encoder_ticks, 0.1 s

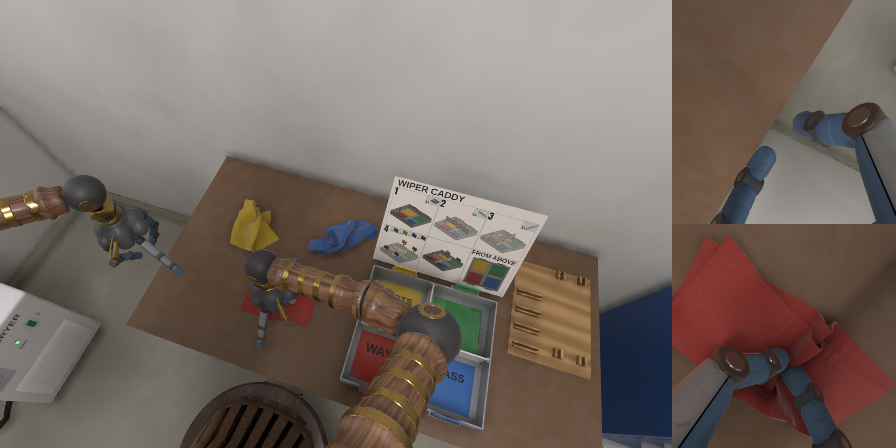R joints 27 57 -117 96 52 -71 -7, 502 3 19, 0 0 -100, 0 100 0, 0, tips 0 -8 178, 133 0 168, 0 10 178, -134 0 168. L joints 82 69 -116 116 59 -78 28, 498 402 147, -1 0 -100, -97 25 1, 30, tips 0 25 179, 146 0 157, 0 -25 179, -144 0 159. Torso joints 590. Base. Camera 257 -259 1090, 45 15 -88, 31 -95 0
2360,2696,718,3143,2638,1238,1974,0,0,-8,178,133,0,168,0,10,178,-134,0,168,2977,2830,730,3364,2719,1158,2361,30,0,25,179,146,0,157,0,-25,179,-144,0,159,590,0,0,2048

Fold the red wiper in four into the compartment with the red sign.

2359,2699,714,3143,2638,1240,1977,0,0,20,158,130,0,170,0,-31,145,-130,0,170,2977,2830,731,3364,2719,1158,2361,30,0,25,179,146,0,158,0,-25,179,-147,0,157,590,0,0,2048
